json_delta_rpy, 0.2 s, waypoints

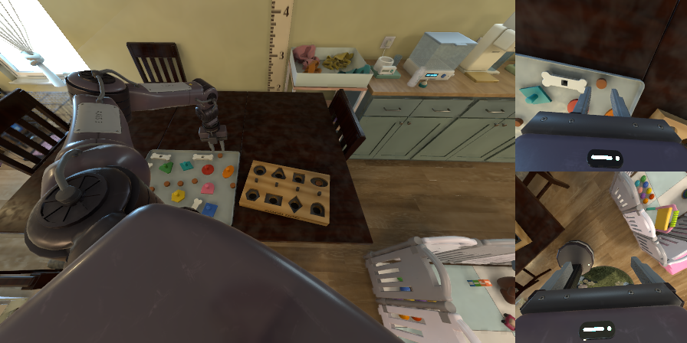R 430 -407 301, 0 0 -100, 0 -100 0, 110. L 463 513 63, 0 0 -100, 64 -76 0, 36. Base. Head 35 55. Camera 115 42 670, 47 33 -82, 57 -82 0

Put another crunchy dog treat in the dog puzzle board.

{"right": {"position": {"x": 0.2, "y": -0.3, "z": -0.2}}, "left": {"position": {"x": 0.4, "y": 1.8, "z": -6.8}, "rotation": {"roll": -0.1, "pitch": 0.1, "yaw": 2.7}}, "base": {"forward": 0.0, "left": -0.1, "turn_left": 0.0}, "head": {"pan": -0.1, "tilt": 0.0}}
